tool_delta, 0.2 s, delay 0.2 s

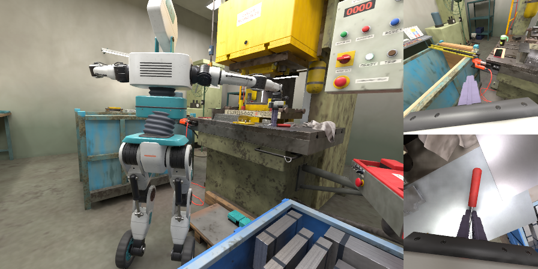R 529 97 1221, 1 100 0, 8 0 -100, 8. L -406 -156 1559, 23 50 84, 96 0 -27, 0. Base. Camera 890, 1 16 99, 100 -4 0

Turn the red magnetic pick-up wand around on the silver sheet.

R500500497500503500492 L500500500500500500501 B500500500
